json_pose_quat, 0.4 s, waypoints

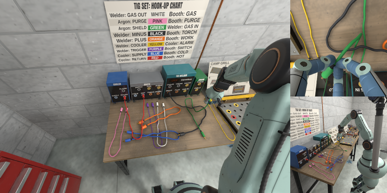R 461 -288 142, 16 -11 -98, 64 77 2, 1, tips 0 -15 146, 1 1 145, -8 4 143. Base. Head -8 46. Camera 52 199 685, 69 -10 -72, -14 -99 0
{"arm": {"position": [0.461, -0.288, 0.142], "rotation": [0.095, 0.337, 0.936, -0.023], "gripper": 0.001, "thumb": [0.000, -0.015, 0.146], "index": [0.001, 0.001, 0.145], "middle": [-0.008, 0.004, 0.143]}, "base": [0.000, 0.000, 0.000], "head": [-0.138, 0.803]}

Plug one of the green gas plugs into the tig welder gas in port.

{"arm": {"position": [0.514, -0.259, 0.124], "rotation": [0.105, 0.078, 0.991, -0.005], "gripper": 0.010, "thumb": [0.000, 0.005, 0.135], "index": [-0.022, -0.013, 0.125], "middle": [0.012, -0.007, 0.129]}, "head": [-0.129, 0.803]}
